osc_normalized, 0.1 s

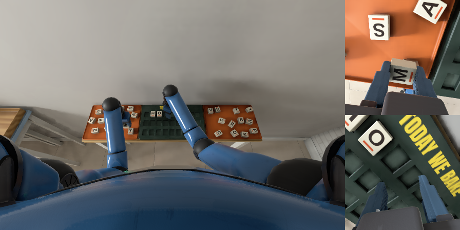R 512 11 59, 1 0 -100, 88 -47 0, 50. L 428 282 70, 0 0 -100, 0 -100 0, 37. Base. Head 0 62. Camera 95 -1 821, 47 0 -88, 0 -100 0

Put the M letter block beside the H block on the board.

[-0.016, -0.176, -0.001, 0.003, 0.005, -0.184, -0.06, 0.017, -0.058, 0.000, -0.005, 0.001, -0.205, 0.42, 0.000, 0.000, 0.000, 0.000, 0.000]
